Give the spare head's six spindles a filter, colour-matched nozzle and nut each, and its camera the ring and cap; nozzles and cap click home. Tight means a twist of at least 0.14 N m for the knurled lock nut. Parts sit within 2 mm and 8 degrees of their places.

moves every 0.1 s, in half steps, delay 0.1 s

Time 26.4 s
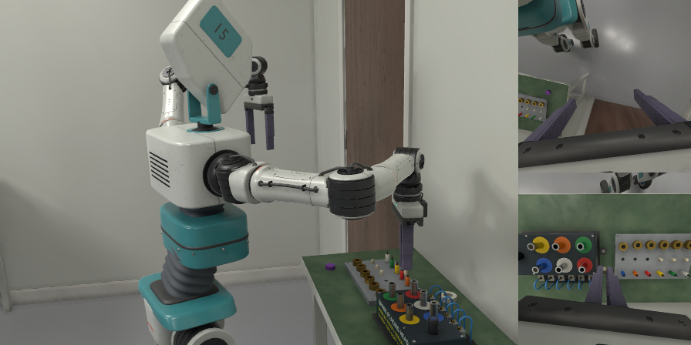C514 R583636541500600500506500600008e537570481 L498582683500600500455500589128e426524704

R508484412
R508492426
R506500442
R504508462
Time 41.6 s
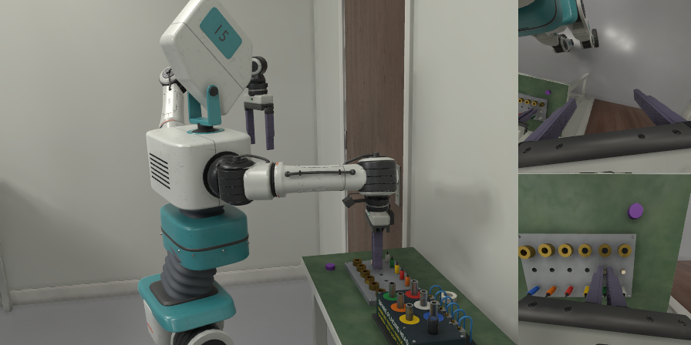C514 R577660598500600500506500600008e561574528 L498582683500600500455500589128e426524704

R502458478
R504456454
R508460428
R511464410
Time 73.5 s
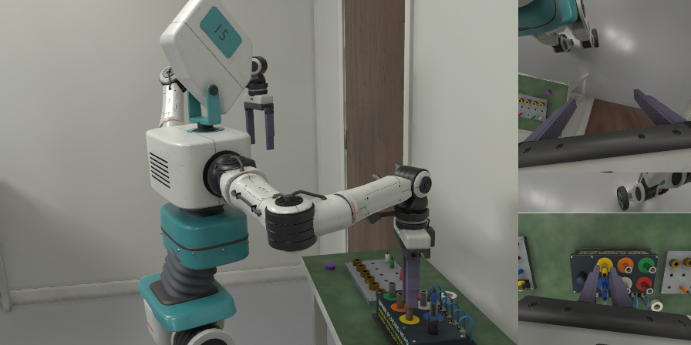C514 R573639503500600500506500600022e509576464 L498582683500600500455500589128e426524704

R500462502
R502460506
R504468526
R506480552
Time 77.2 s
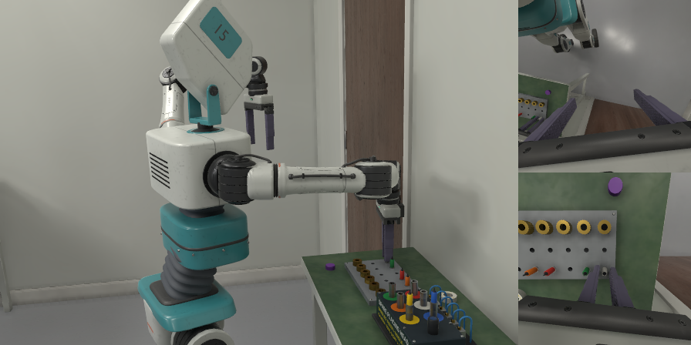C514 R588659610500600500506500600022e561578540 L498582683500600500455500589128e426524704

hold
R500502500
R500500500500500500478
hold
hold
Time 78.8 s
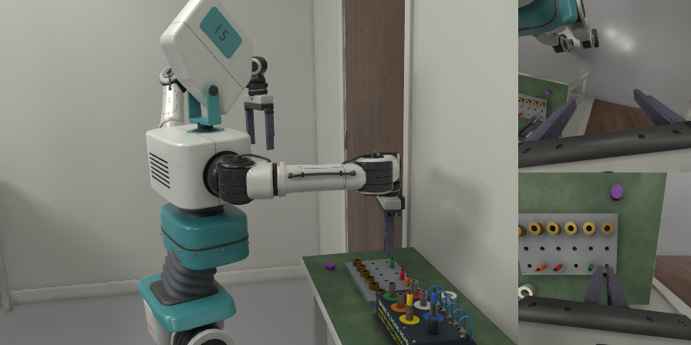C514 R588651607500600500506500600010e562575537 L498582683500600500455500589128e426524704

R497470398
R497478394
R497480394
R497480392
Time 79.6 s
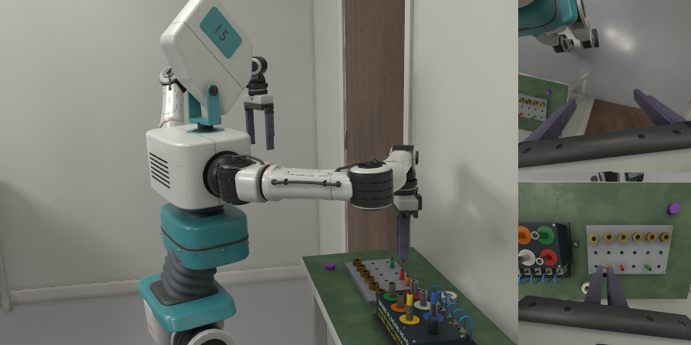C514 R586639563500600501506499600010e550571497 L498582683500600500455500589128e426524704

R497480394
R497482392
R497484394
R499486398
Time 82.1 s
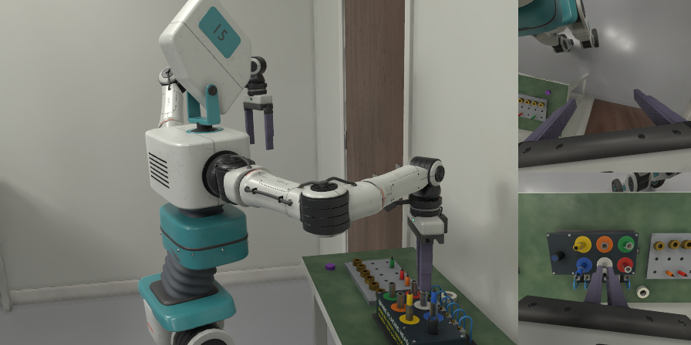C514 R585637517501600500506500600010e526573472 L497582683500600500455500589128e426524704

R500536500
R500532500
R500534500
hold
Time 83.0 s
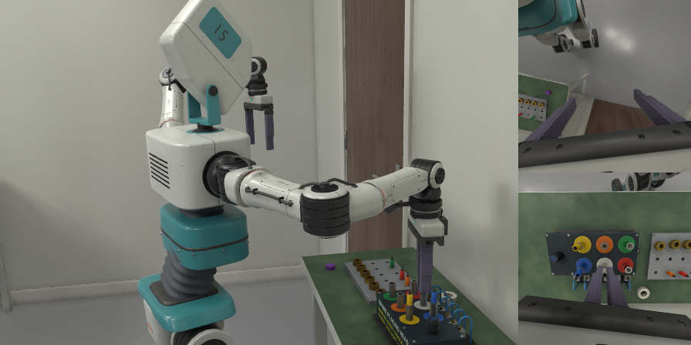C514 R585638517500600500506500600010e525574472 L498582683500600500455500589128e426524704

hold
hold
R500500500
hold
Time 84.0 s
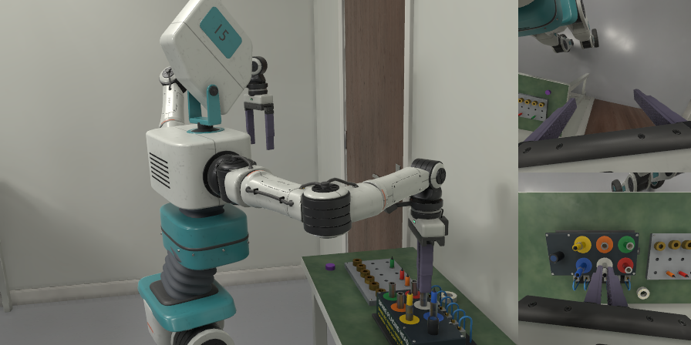C514 R585638517500600500506500600016e526574472 L498582683500600500455500589128e426524704

hold
hold
R498488500
R498474500
R500462500
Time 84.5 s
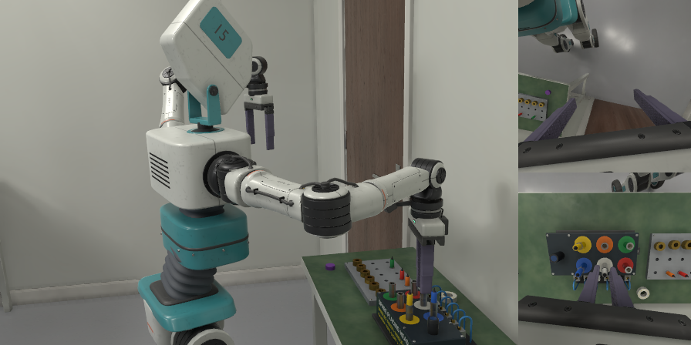C514 R585637517500600500506500600022e525574472 L498582683500600500455500589128e426524704

R500460504
R502466520
R504478540
R510502566
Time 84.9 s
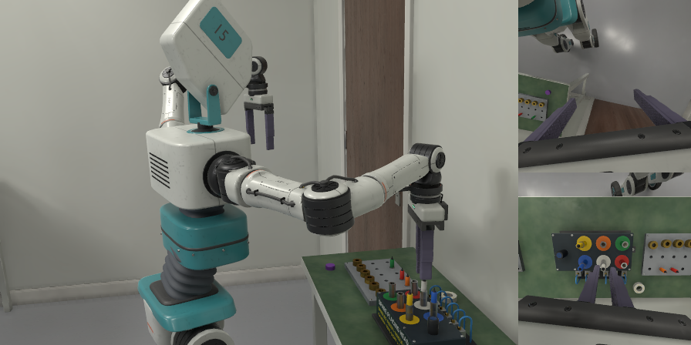C514 R585629519500600500506500600022e527573472 L498582683500600500455500589128e426524704

R512526584
R511538594
R511540596
R509540594
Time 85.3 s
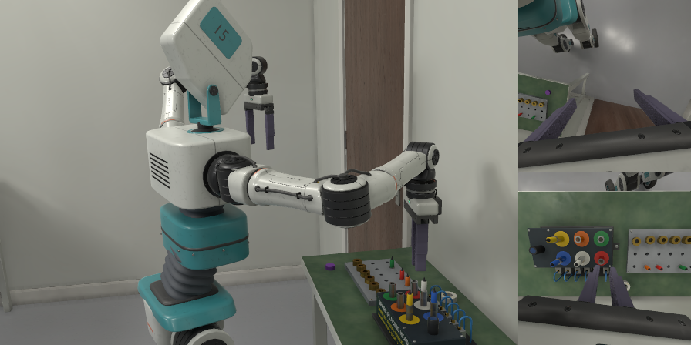C514 R588633536500600500506500600022e537572481 L498582683500600500455500589128e426524704

R509540594e548502558
R511540592e546502562
R512540588e542504564
R508536574e534510556
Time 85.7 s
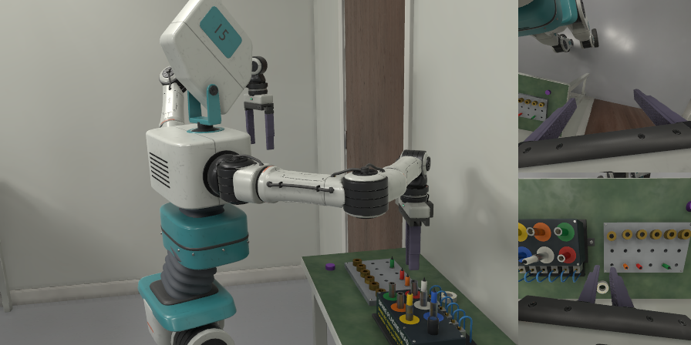C514 R590642556500600500506500600022e549573494 L498582683500600500455500589128e426524704

R506530556
R504524534
R502518516
R502510506
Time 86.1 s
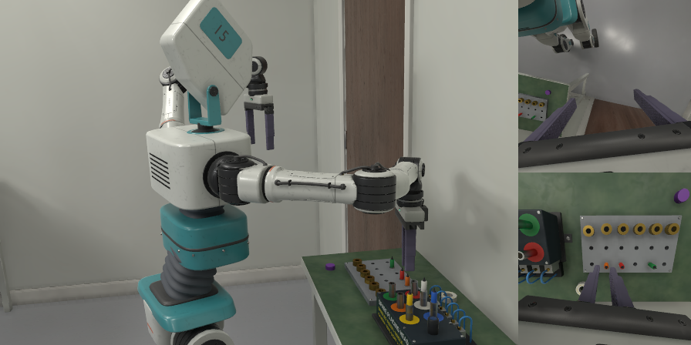C514 R591649569500600500506500600022e554575504 L498582683500600500455500589128e426524704

hold
R500500500
hold
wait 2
R500508498
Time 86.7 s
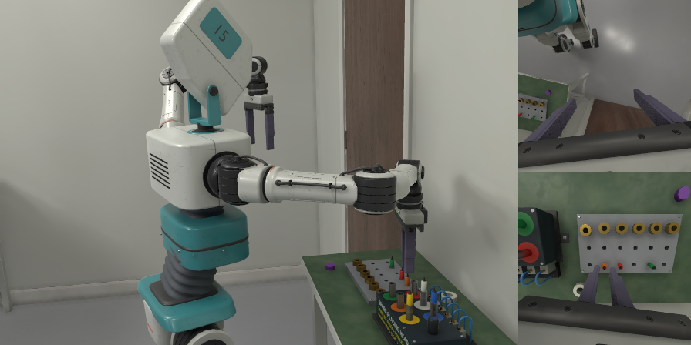C514 R591650570500600500506500600022e554575505 L498582683500600500455500589128e426524704

R500516498
R500526500
R500532500
R498534500
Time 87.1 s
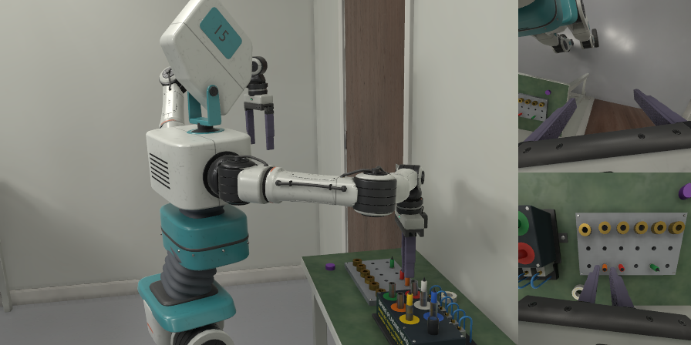C514 R591654570500600500506500600022e555577505 L498582683500600500455500589128e426524704

R498530500
R500522500
R502512500
R500506500
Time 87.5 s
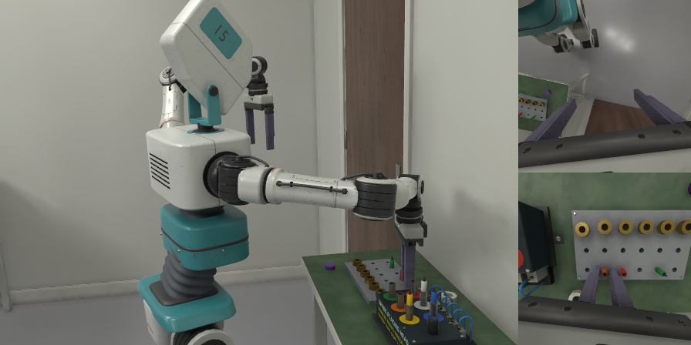C514 R591660570500600500506500600022e555579505 L498582683500600500455500589128e426524704

hold
hold
R500500500500500500478
hold
hold
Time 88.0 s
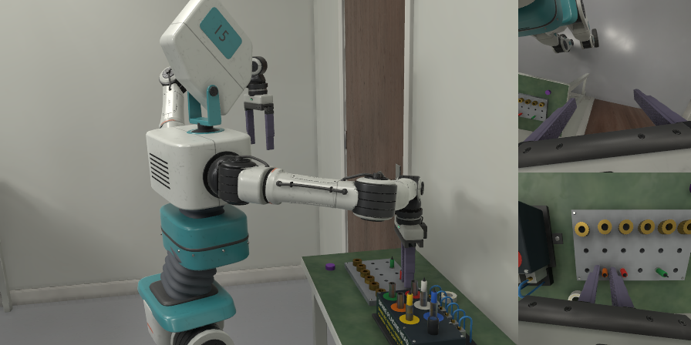C514 R591660570500600500506500600022e555579505 L498582683500600500455500589128e426524704

hold
hold
hold
R500486500
R500468498
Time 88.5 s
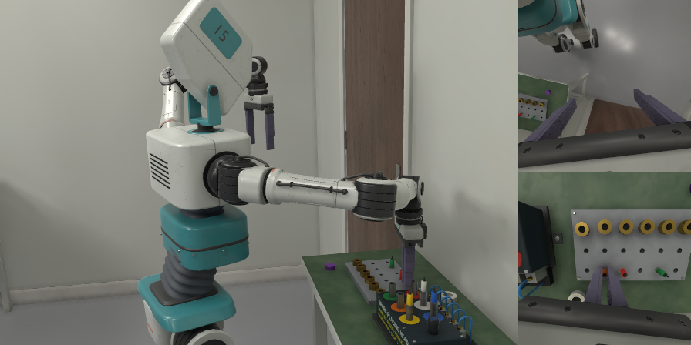C514 R591660570500600500506500600010e555579505 L498582683500600500455500589128e426524704

R494454480
R484448460
R476446436
R470448418
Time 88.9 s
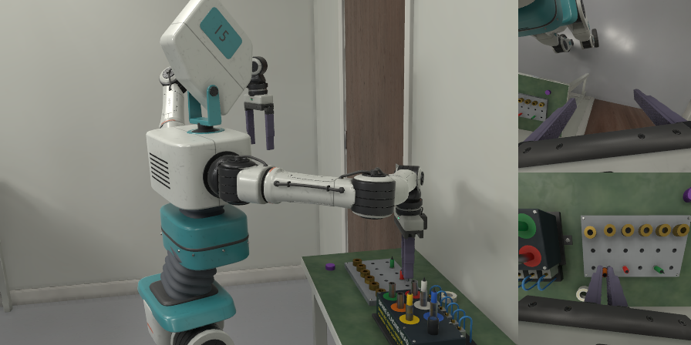C514 R590652565500600500506500600010e552576500 L498582683500600500455500589128e426524704

R467450410
R467450410
R467454408
R467458406
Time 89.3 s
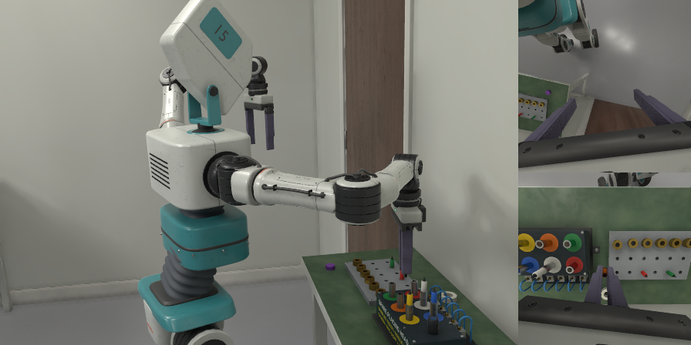C514 R583640547501600501506499600010e541573484 L498582683500600500455500589128e426524704

R467468406
R467478408
R470490418
R476498434
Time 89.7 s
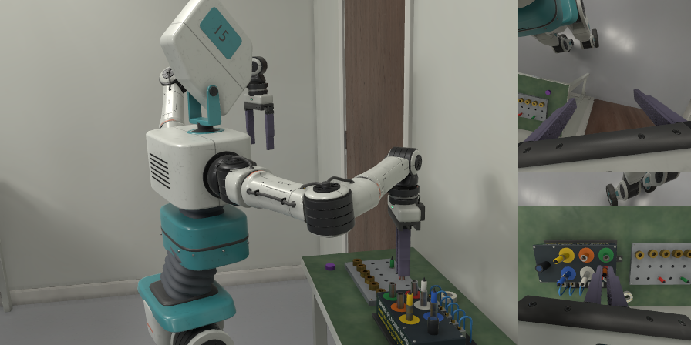C514 R575633526500600501506499600010e525574471 L498582683500600500455500589128e426524704

R484506458
R492510478
R498508492
R500504498
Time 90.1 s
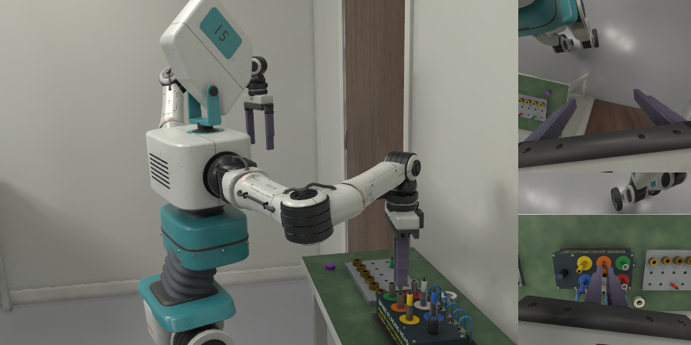C514 R572634516500600500506500600010e516574466 L498582683500600500455500589128e426524704

hold
hold
hold
R500504500
R500508500
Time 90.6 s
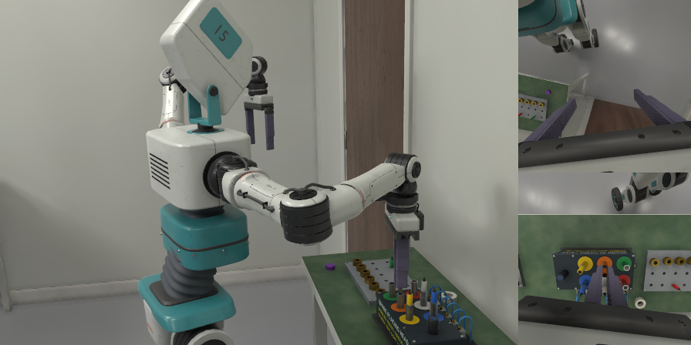C514 R572634516500600500506500600010e516574466 L498582683500600500455500589128e426524704

R500510500
R500510500
R500510500
R500512500
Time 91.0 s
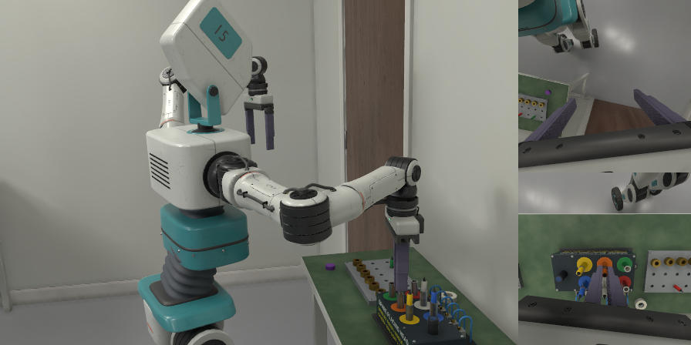C514 R572636516500600500506500600010e516574466 L498582683500600500455500589128e426524704

R500514500
R500518500
R500520500
R500524500
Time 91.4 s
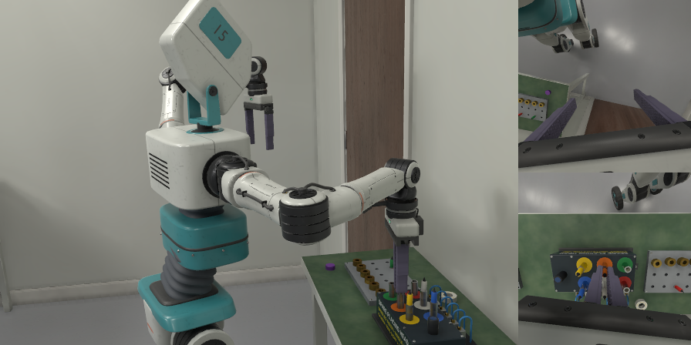C514 R572637516501600500506500600010e516574466 L497582683500600500455500589128e426524704

R500528500
R500532500
R500534500
R500532500
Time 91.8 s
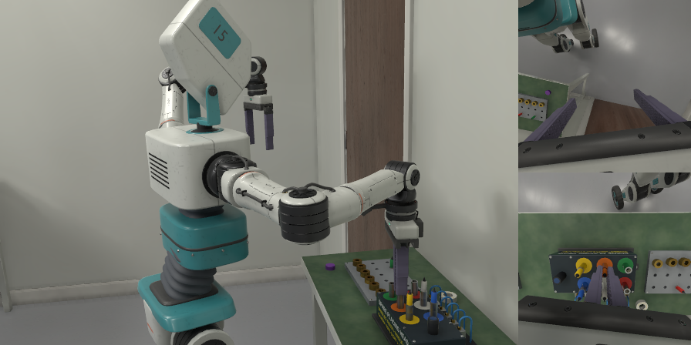C514 R572638516501600500506500600010e516574466 L497582683500600500455500589128e426524704

hold
hold
R500514500
R500498500
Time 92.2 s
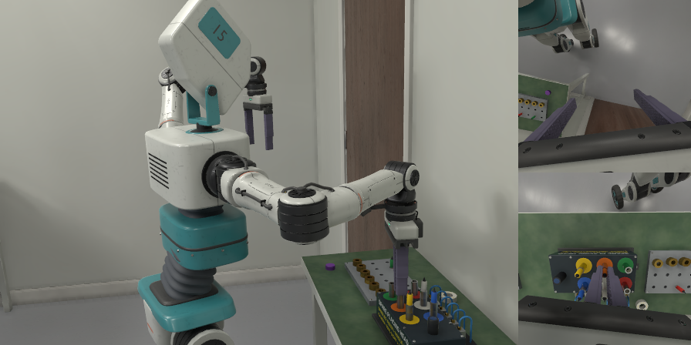C514 R572639516501600500506500600010e515574466 L497582683500600500455500589128e426524704

R500494500
hold
hold
hold
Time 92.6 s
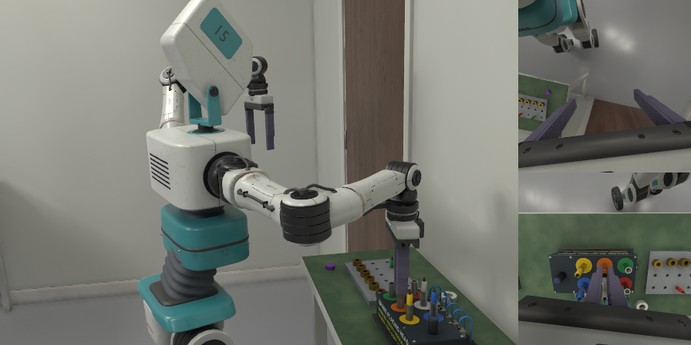C514 R572639516500600500506500600010e516575466 L498582683500600500455500589128e426524704

R500500500
hold
hold
hold
R500500500500500500512
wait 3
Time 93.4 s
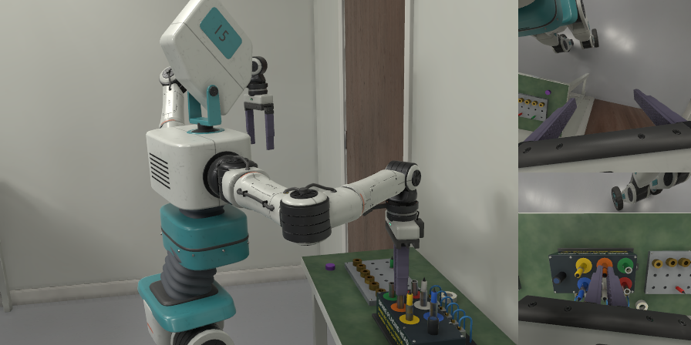C514 R572639516500600500506500600010e516574466 L498582683500600500455500589128e426524704

hold
hold
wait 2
R500486500
R500472500
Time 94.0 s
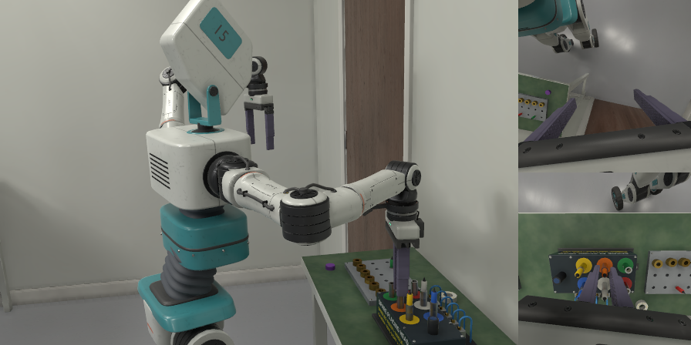C514 R572638516500600500506500600022e516574466 L498582683500600500455500589128e426524704

R500462500
R500460504
R506466518
R512478538
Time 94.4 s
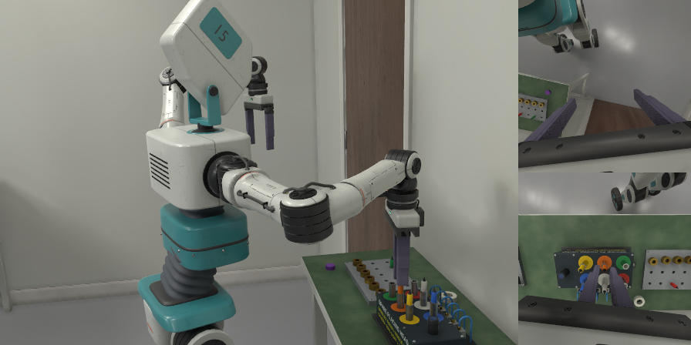C514 R572631516500600500506500600022e516574467 L498582683500600500455500589128e426524704

R518500566
R524522586
R527532594
R529534596
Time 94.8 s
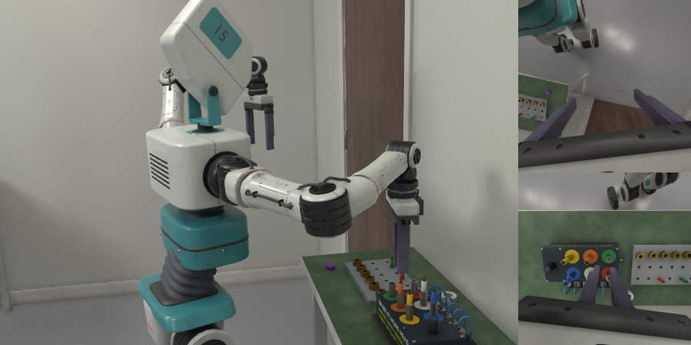C514 R576630529500600500506500600022e527573473 L498582683500600500455500589128e426524704

R527532596
R527532596
R527532596e560504570
R529534596e556504576
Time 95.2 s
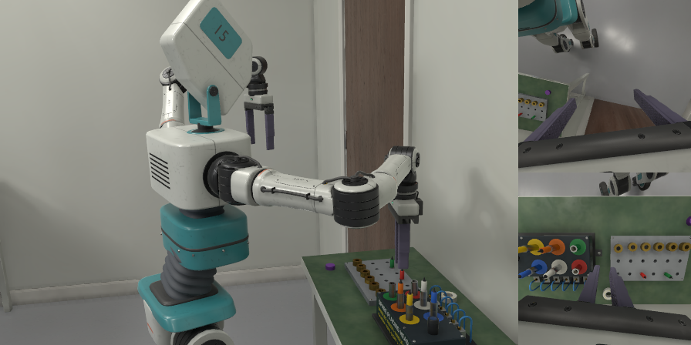C514 R582637550499600500506500600022e543575487 L498582683500600500455500589128e426524704

R527532594e550504578
R525530590e542510578
R522528576
R518528556
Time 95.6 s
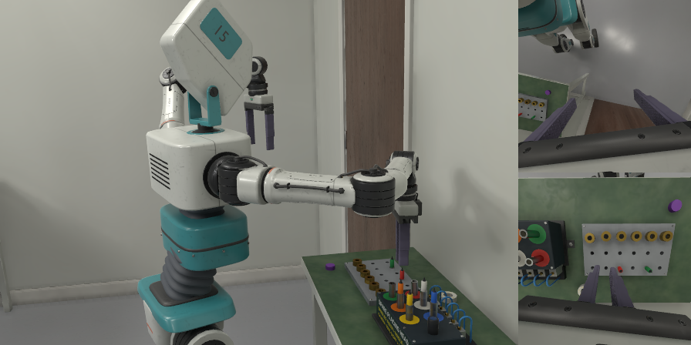C514 R588645571499600499506501600022e554576504 L498582683500600500455500589128e426524704

R512522534
R506516518
R502510506
hold
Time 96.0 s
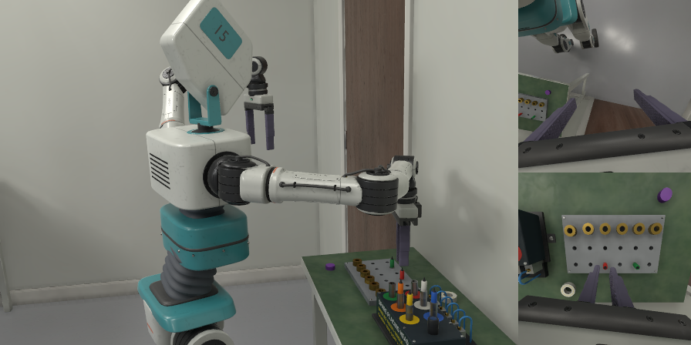C514 R590650580500600500506500600022e557578512 L498582683500600500455500589128e426524704

hold
hold
hold
R500508500
R500516500
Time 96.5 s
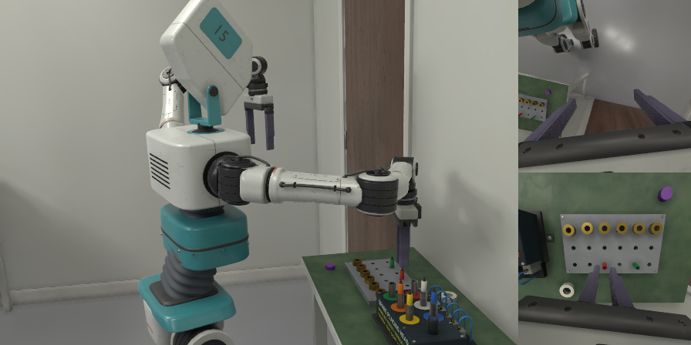C514 R591650580500600500506500600022e557579512 L498582683500600500455500589128e426524704

R500526500
R500532500
R498534500
R500530500
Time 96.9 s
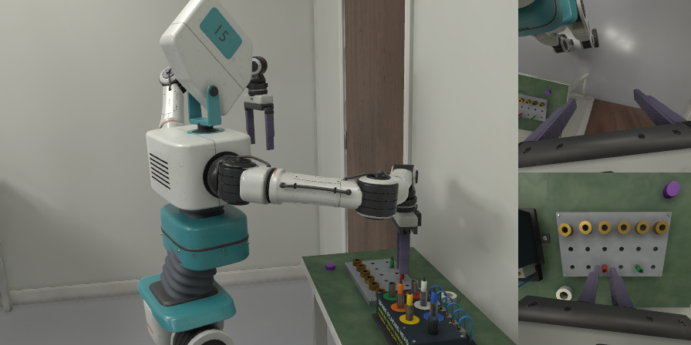C514 R591656580500600500506500600022e557581513 L498582683500600500455500589128e426524704

R500522500
R500512500
hold
R500502500
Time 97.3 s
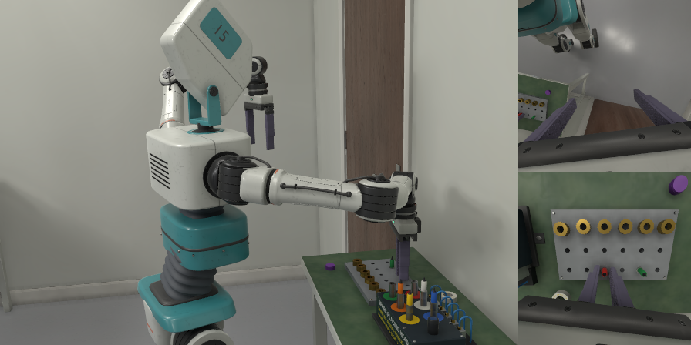C514 R591660580500600500506500600022e557583513 L498582683500600500455500589128e426524704

R500500500500500500478
hold
hold
R500500500
hold
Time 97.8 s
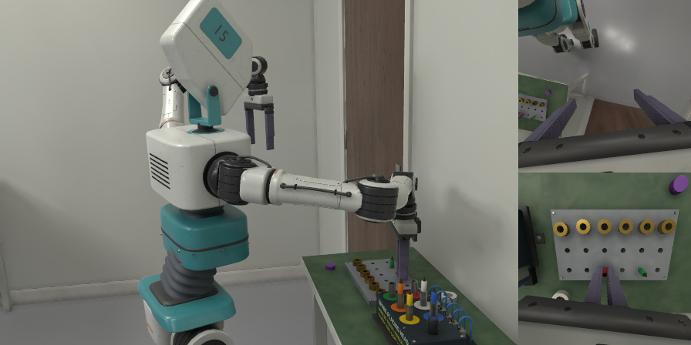C514 R591660580500600500506500600010e557583513 L498582683500600500455500589128e426524704

hold
R500486500
R498470498
R498458482
R496454462
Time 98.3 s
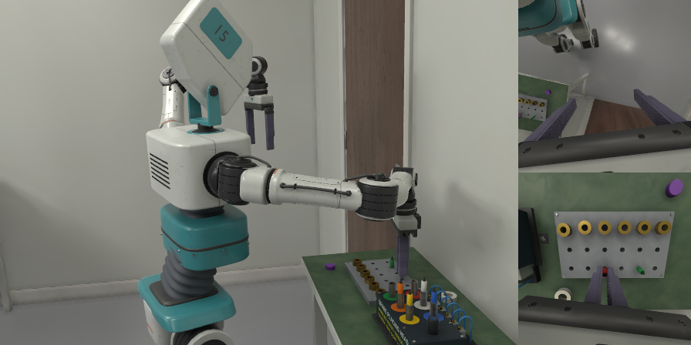C514 R590656579500600500506500600010e557582512 L498582683500600500455500589128e426524704

R492454438
R488456420
R488460412
R489460410
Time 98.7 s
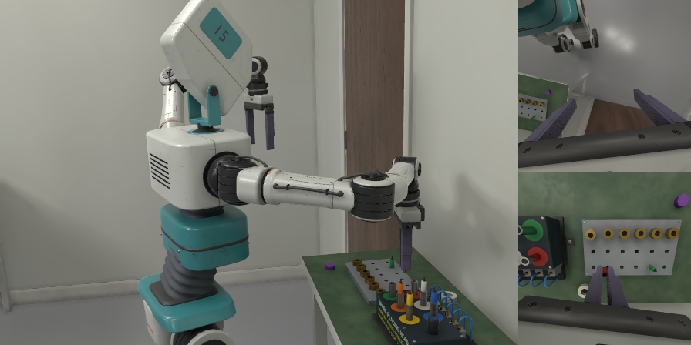C514 R588646565501600500506500600010e553578501 L498582683500600500455500589128e426524704

R488460412
R488462412
R488462414
R488466420
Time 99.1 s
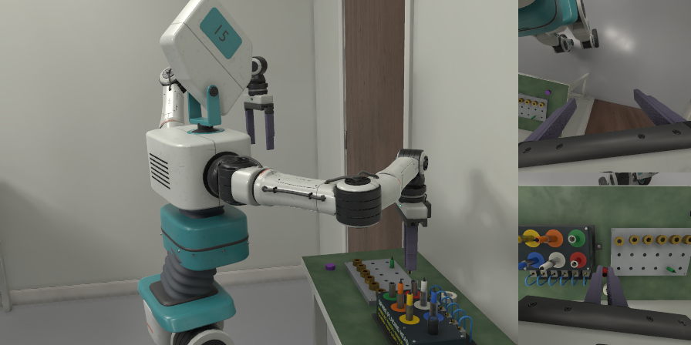C514 R586638545500600501506499600010e543575486 L498582683500600500455500589128e426524704

R490474432
R494484446
R496498466
R498508484
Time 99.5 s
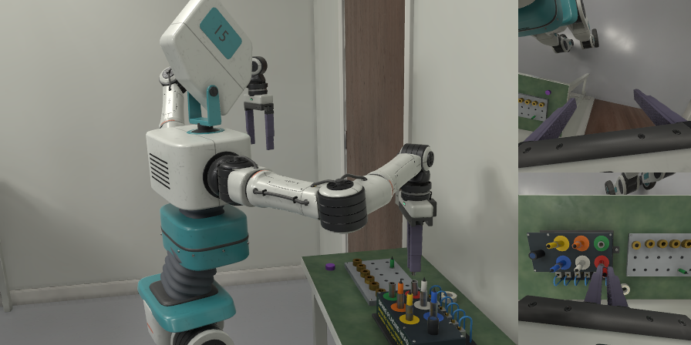C514 R584633532500600500506500600010e534574477 L498582683500600500455500589128e426524704

R500510496
hold
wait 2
R500502500
R500506500
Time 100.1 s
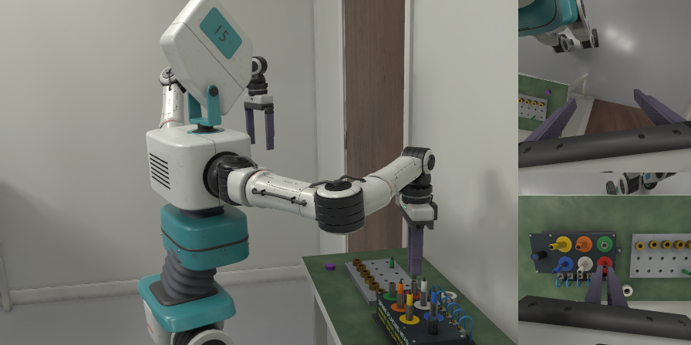C514 R584634531500600500506500600010e532574476 L498582683500600500455500589128e426524704

R500508500
R500510500
R500512500
R500512500
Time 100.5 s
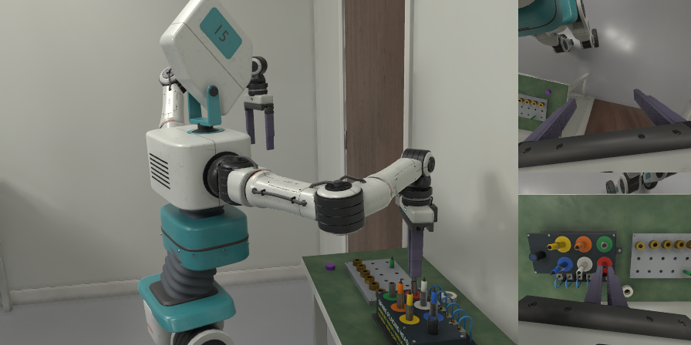C514 R584636531500600500506500600010e532574476 L498582683500600500455500589128e426524704

R500512500
R500516500
R500520500
R500522500
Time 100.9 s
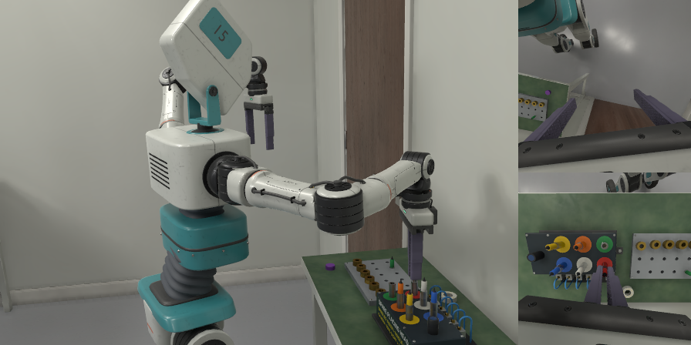C514 R584637531500600500506500600010e532575476 L498582683500600500455500589128e426524704

R500526500
R500530500
R500532500
R500532500
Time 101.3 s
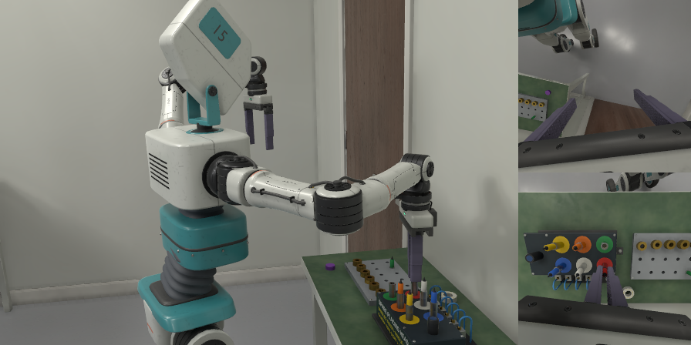C514 R584638531501600500506500600010e532575476 L497582683500600500455500589128e426524704

R500534500
hold
hold
R500514500
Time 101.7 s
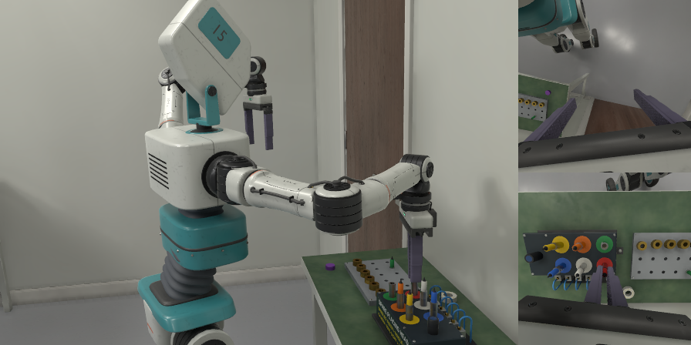C514 R584638531501600500507500600010e532575476 L497582683500600500455500589128e426524704

R500498500
R500494500
hold
hold
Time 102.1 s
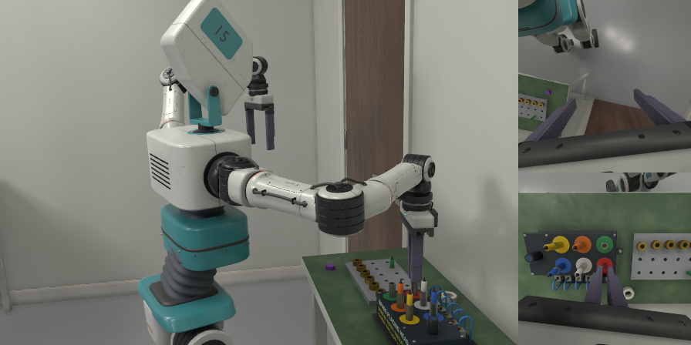C514 R584638531500600500506500600010e532575476 L498582683500600500455500589128e426524704

hold
R500500500
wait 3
R500500500500500500512
hold
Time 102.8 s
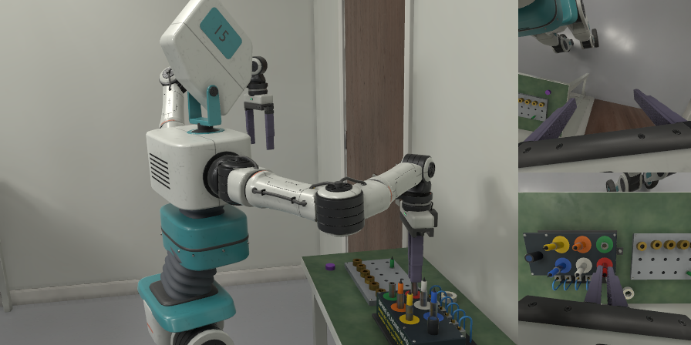C514 R584638531500600500506500600010e532575476 L498582683500600500455500589128e426524704

hold
hold
hold
hold
R498488500
